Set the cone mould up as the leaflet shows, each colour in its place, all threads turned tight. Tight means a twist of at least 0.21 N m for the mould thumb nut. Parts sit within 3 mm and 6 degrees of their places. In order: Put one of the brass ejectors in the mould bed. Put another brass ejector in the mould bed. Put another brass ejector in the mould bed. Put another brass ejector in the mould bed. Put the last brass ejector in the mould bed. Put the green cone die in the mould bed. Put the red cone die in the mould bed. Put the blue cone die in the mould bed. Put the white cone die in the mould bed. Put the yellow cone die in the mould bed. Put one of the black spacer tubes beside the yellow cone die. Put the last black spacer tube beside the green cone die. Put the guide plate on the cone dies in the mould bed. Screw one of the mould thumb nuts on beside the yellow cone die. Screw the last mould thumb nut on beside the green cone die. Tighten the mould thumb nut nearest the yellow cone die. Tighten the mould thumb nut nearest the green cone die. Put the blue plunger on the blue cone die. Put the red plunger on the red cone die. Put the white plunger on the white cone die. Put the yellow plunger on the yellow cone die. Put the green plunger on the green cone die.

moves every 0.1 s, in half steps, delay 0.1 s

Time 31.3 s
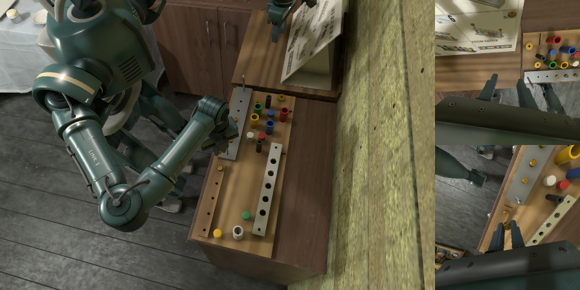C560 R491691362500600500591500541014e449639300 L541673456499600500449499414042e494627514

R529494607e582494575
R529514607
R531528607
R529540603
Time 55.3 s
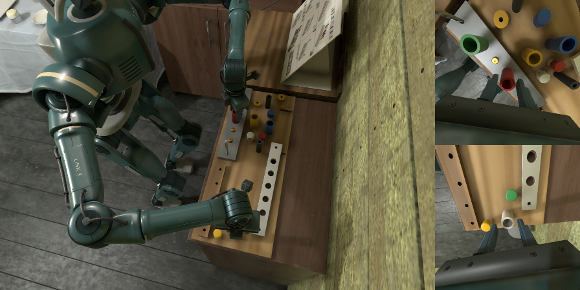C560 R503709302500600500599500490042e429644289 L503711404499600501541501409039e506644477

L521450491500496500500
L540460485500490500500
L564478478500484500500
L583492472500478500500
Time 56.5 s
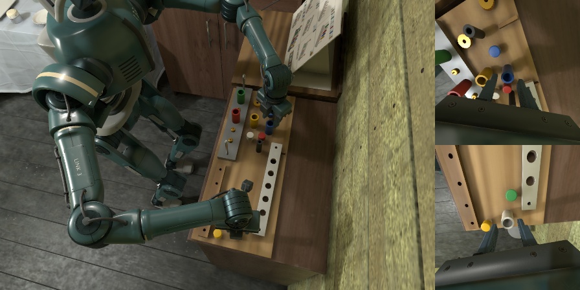C560 R503709302500600500599500490042e429644289 L533709393499600501563501422042e505643461

hold
hold
L500518500
L502536500
L500536500
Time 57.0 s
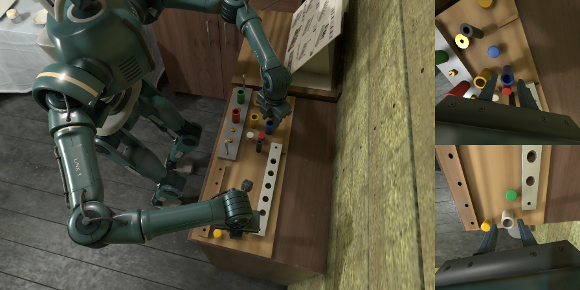C560 R503709302500600500599500490042e429644289 L533712393499600501563501422042e505644461

L500520500
L500510500
hold
hold
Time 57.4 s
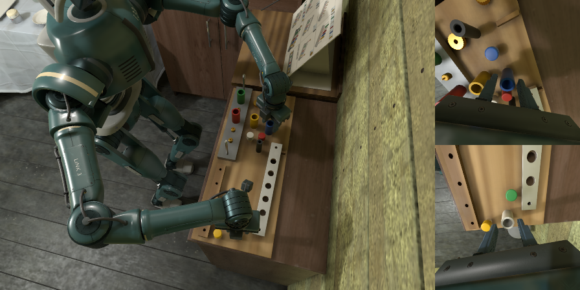C560 R503709302500600500599500490042e429644289 L533716393499600501563501422042e504647460

L500500500500500500460
L500500500500500500460
L500500500500500500462
hold
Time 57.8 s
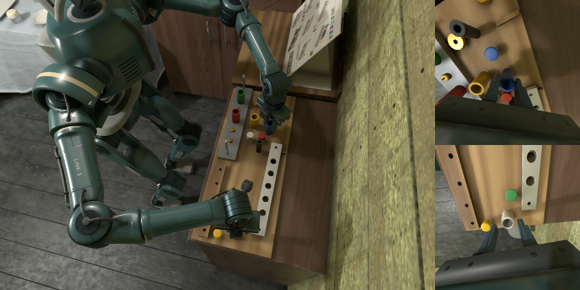C560 R503709302500600500599500490042e429644289 L533716393499600501563501422029e504647460

L500496500
L498476500
L494452501
L480432500500496500500
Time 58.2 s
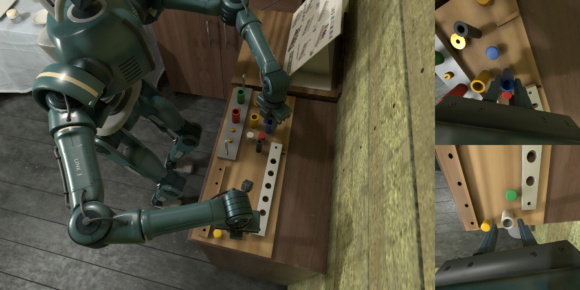C560 R503709302500600500599500490042e429644289 L533711393500600501563501422028e505645461

L464422498500490500500
L441424499500486500500
L425434499500484500500
L413452499500480502500e504470516
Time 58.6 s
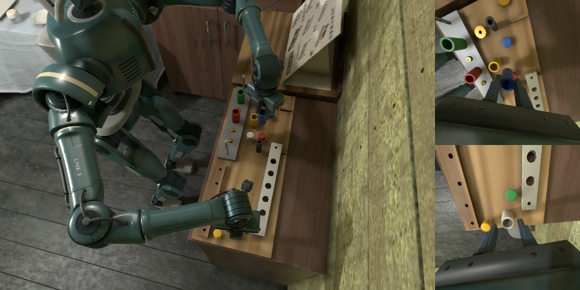C560 R503709301500600500599500490042e429644289 L524697393500600500569500427028e506639465

L409474499500478502500
L415502500502480502500
L432528500502484500500
L454556500500490500500
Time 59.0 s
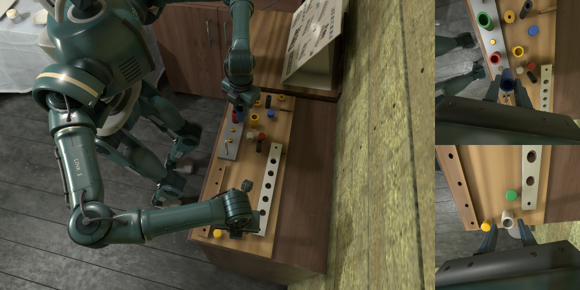C560 R503709302500600500599500490042e429644289 L506693393500600501579501438028e506635467

L476568499500494500500
L490558499
L498538498
L502518500
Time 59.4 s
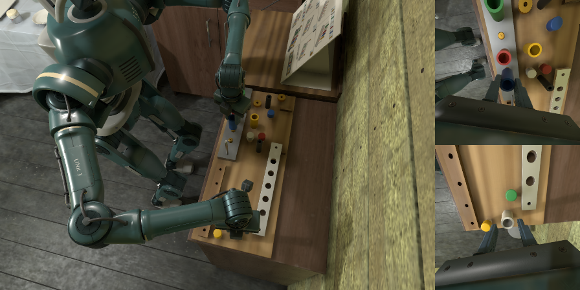C560 R503709302500600500599500490042e429644289 L501705393500600501581501441028e506641466

hold
L500500500
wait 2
L500502500498500502500
L500506500
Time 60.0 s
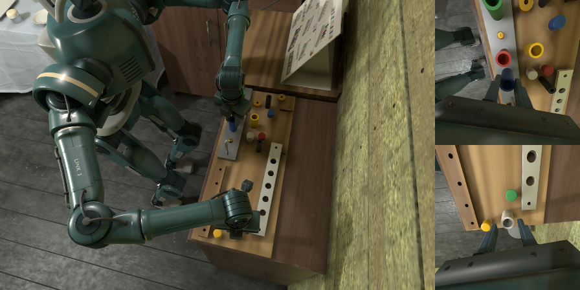C560 R503709302500600500599500490042e429644289 L501707393500600501581501441028e506642467

L500514502
L500520502
L502518500
L502512498
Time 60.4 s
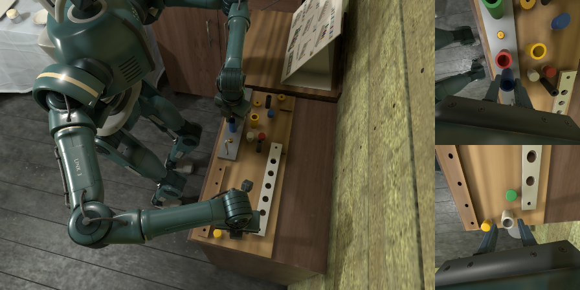C560 R503709302500600500599500490042e429644289 L501710393499600500581501441028e506644467

L500508500
hold
hold
R500520500 L500502500500500500511
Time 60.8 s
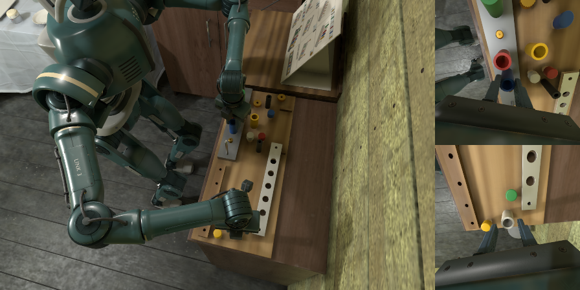C560 R503709302500600500599500490042e429644289 L501711393499600500581501441028e506644467

R500536500
R500534500e508502503
R502522500500500500460e502500502 L500496500
R500508498500500500460 L498476500
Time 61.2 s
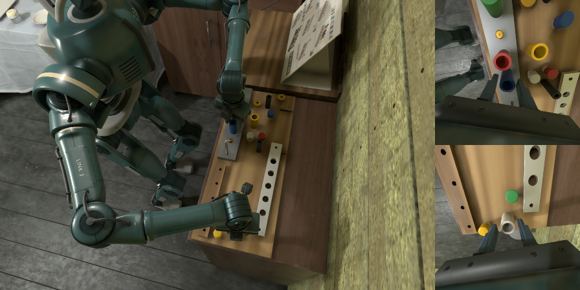C560 R503714302500600500599500490042e430645290 L501712393499600500581501441039e505645467

R500504498500500500461 L500454502500500500493
L510444515502496500500
R500500500 L520446532502492500500
L532450550500486500500
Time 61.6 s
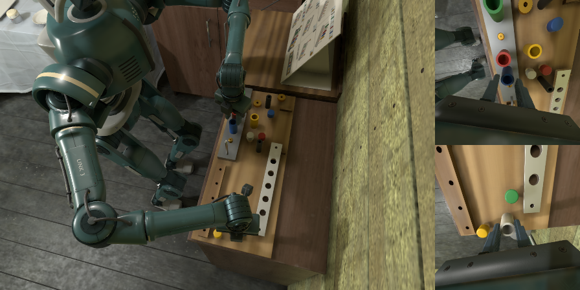C560 R503715301500600500599500490029e430645290 L502702395500600501582501443032e506639470

R500496502 L542454565500482500500
R498476502 L550462578500480500500
R499454506 L555466586500476500500
R501436526 L558472594500474500500
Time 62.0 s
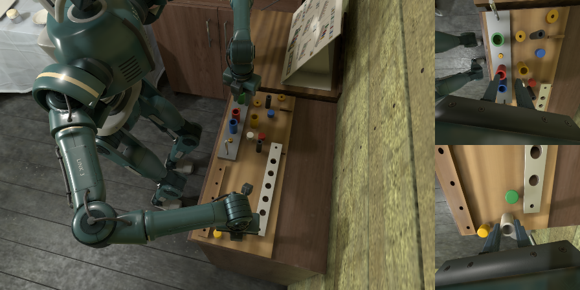C560 R503714302500600500599500490029e429645290 L510694407500600501588501452032e506635482

R502430550 L558478596500474500500
R503434574 L560482595500476500500
R503442592 L562484595502474500500
R503454602 L560488593502474500500
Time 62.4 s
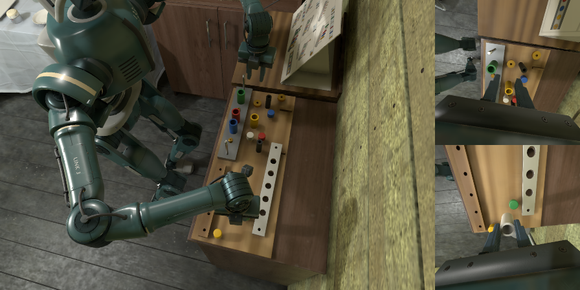C560 R503700311500600500599500490029e431641290 L523689427500600500595500470032e502633499

R503462608 L560490591500474500500e474492554
R504470610 L553492584500478500500e479490541
R504474612 L548492577500480500500
R504480612e561488539 L538494560500484500500
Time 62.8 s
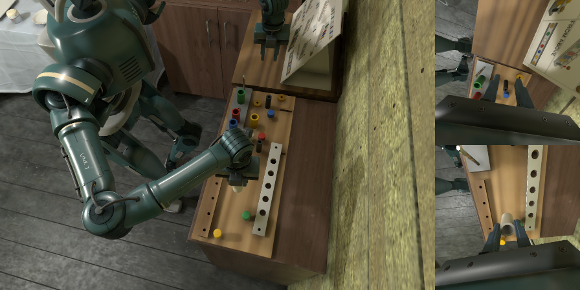C560 R504691334500600500599500490029e440639294 L535687446499600500599501488032e497632510

R504484610 L527496543500488500500
R504484612 L515500522
R502486613 L505502507
R504488612
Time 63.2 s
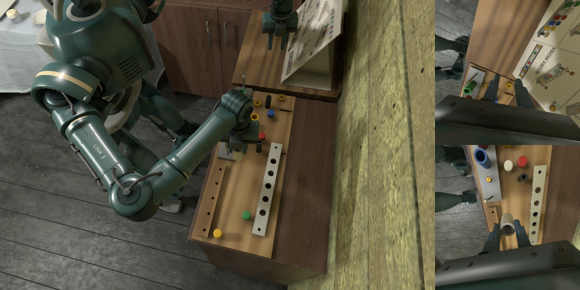C560 R504687361500600500599500490029e456637306 L541686456499600500600501497032e494631514

R504492612
R504496612
R504502614
R504510614
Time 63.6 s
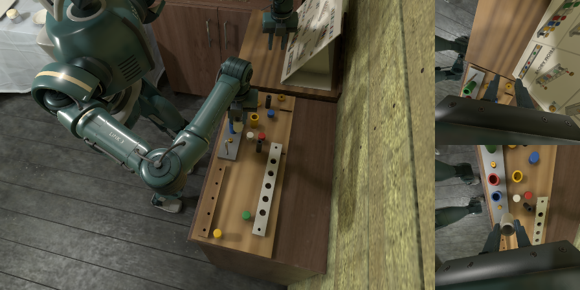C560 R505685385500600500599500490029e469637322 L541686456499600500600501497032e494631514

R504520612
R503536602
R503554590
R502570562
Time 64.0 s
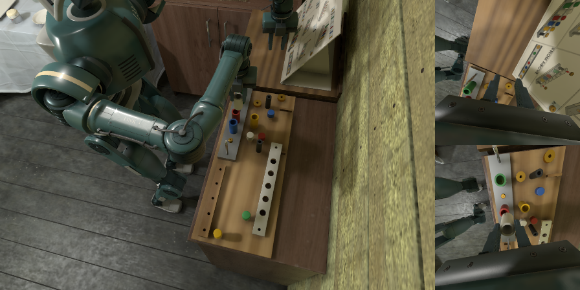C560 R505690405500600500599500490029e475639336 L541686456499600500600501497032e494631514

R502576532
R501562512
R500540502
R500520500
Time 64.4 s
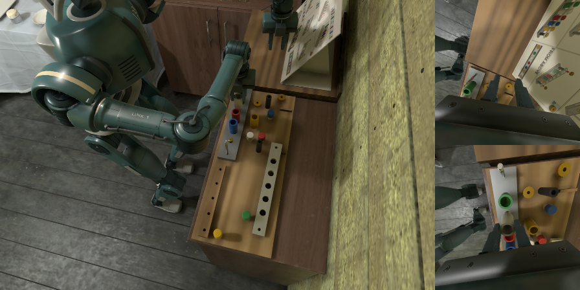C560 R506705415500600500599500490029e477647345 L541686456499600500600501497032e494631514

hold
hold
hold
R500510498
R500522498
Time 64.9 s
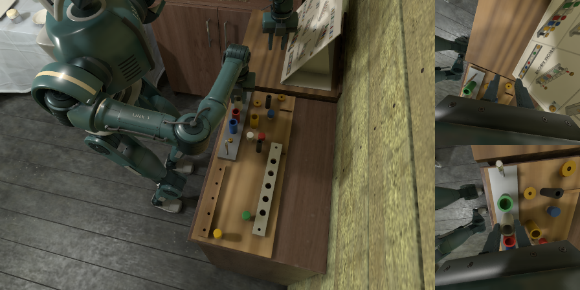C560 R506707415500600500599500490029e477647345 L541686456499600500600501497032e494631514

R500524500
R500518500
hold
hold
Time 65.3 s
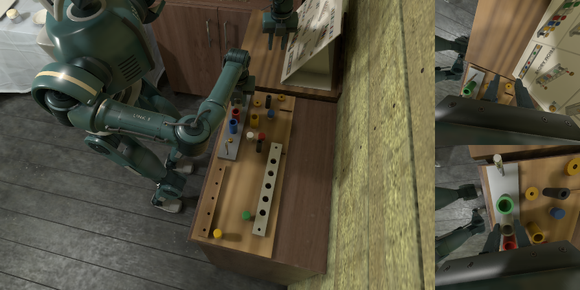C560 R506711415500600500599500490029e476650345 L541686456499600500600501497032e494631514

hold
R502504500500500500510
hold
hold
R500498500
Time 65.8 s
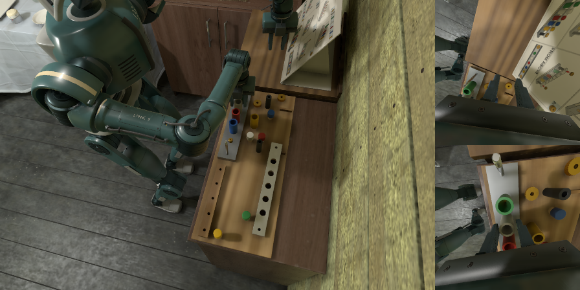C560 R506711414500600500599500490039e476650345 L541686456499600500600501497032e494631514

R500490500
R500474500
R502464498
R503464496
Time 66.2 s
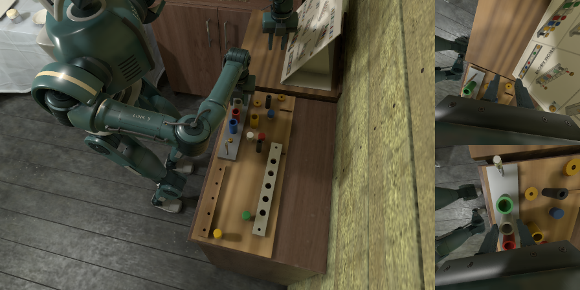C560 R506709414500600500599500490038e476649345 L541686456499600500600501497032e494631514

R514472484500500500503
R534482466
R550494449
R555506443500500502500
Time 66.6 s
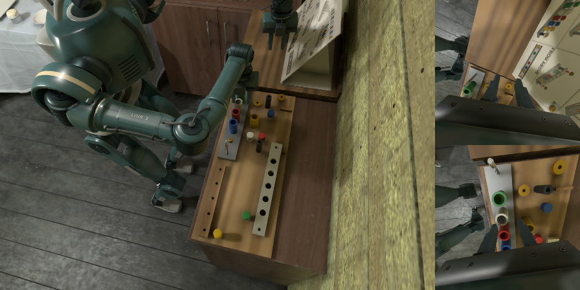C560 R510703411500600500599500490041e477645343 L541686456499600500600501497032e494631514

R546514452
R530520468
R516522484
R505524495
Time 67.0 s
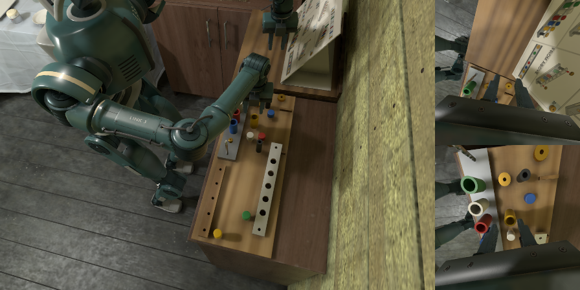C560 R519705401499600500599501490041e476646340 L541686456499600500600501497032e494631514

R500520500
hold
hold
hold
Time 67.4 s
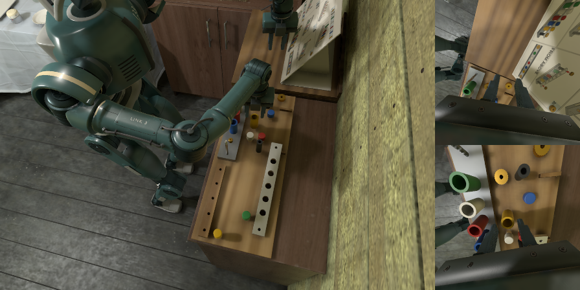C560 R520709400499600500599501490041e475647340 L541686456499600500600501497032e494631514

R500518500
R500534500
R500534502
R500522502
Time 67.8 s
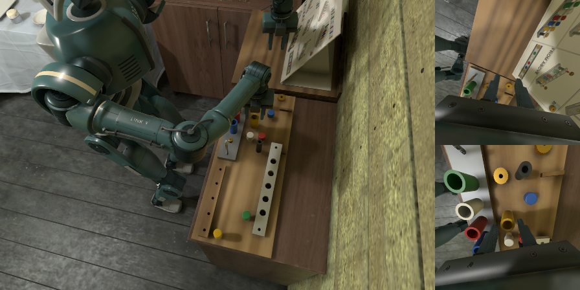C560 R520712400499600500599501490041e475649340 L541686456499600500600501497032e494631514

R500510500
hold
hold
R500500500500500500460
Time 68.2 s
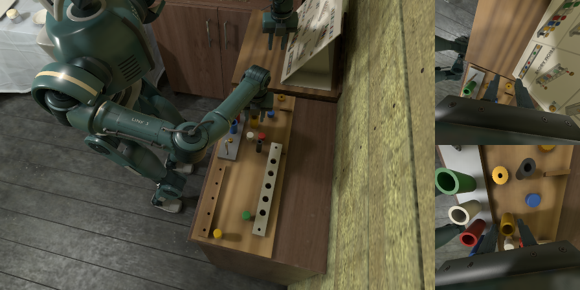C560 R520715401500600500599501490041e475650341 L541686456499600500600501497032e494631514

R500500500500500500460
R500500500500500500461
hold
hold
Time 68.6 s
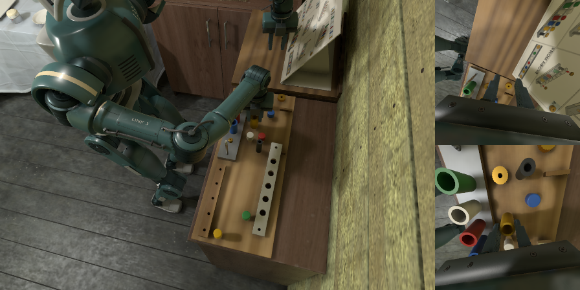C560 R520715401500600500599500490029e475650341 L541686456499600500600501497032e494631514

hold
R500488500
R498466498
R491442493
R482426484
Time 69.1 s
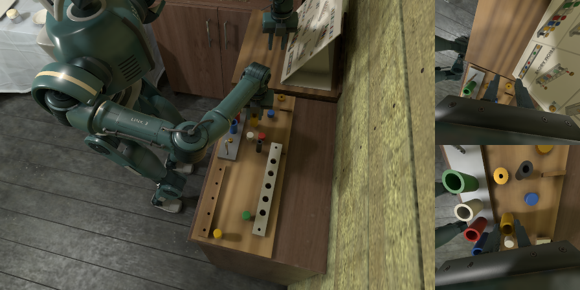C560 R519709400500600500599500490029e475647339 L541686456499600500600501497032e494631514

R471422475
R459428465
R450440456
R441460449
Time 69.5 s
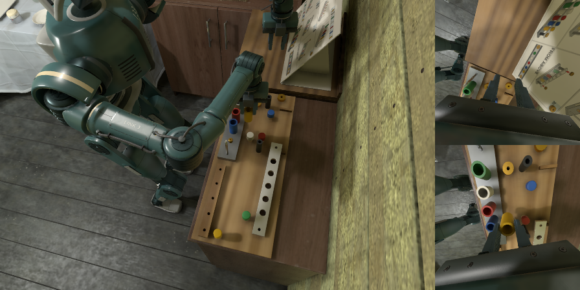C560 R511694393500600500599500490029e472640328 L541686456499600500600501497032e494631514

R440488451
R446516454
R457542463
R473564475
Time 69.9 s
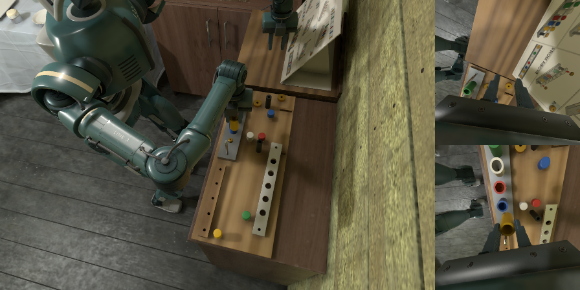C560 R501694384500600500599500490029e466640318 L541686456499600500600501497032e494631514

R486564488
R496550497
R500528500
hold
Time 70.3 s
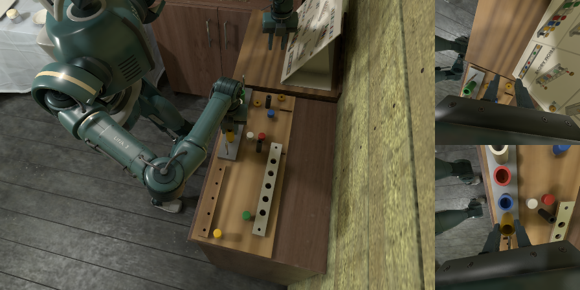C560 R498706382499600500599501490029e463646315 L541686456499600500600501497032e494631514

hold
hold
R500512500
R500522500
R500524500
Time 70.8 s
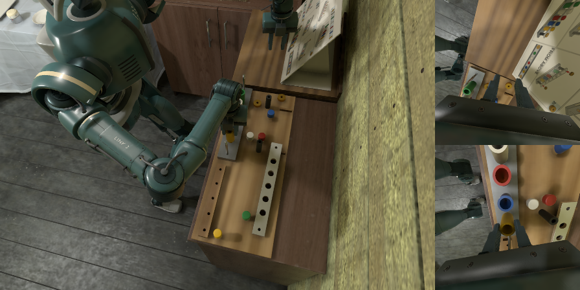C560 R498707382500600500599500490029e463647315 L541686456499600500600501497032e494631514

R500516500
R500508500500500498500
hold
hold
